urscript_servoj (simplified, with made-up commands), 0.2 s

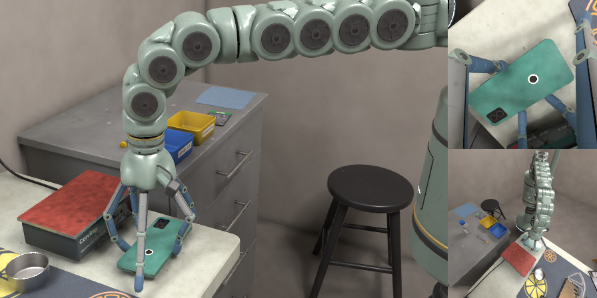R joints -28 32 -4 0 -1 29 32, 568 356 18, 0 0 -100, 100 7 0, 78, tips 0 -47 191, 117 -38 183, 26 36 191, -26 36 191, -106 -34 188. Torso joints 122. Camera 148 977 580, 37 -82 -45, -91 -42 1
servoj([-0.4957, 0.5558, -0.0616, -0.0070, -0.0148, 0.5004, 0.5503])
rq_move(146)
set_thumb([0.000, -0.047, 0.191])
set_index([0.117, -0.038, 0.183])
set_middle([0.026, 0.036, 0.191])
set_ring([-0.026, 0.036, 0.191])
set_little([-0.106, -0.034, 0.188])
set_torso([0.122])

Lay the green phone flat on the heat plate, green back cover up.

servoj([-0.4919, 0.5255, -0.0642, 0.0063, -0.0036, 0.5127, 0.5516])
rq_move(166)
set_thumb([0.000, -0.022, 0.186])
set_index([0.119, -0.039, 0.182])
set_middle([0.016, 0.021, 0.187])
set_ring([-0.016, 0.021, 0.187])
set_little([-0.103, -0.034, 0.189])
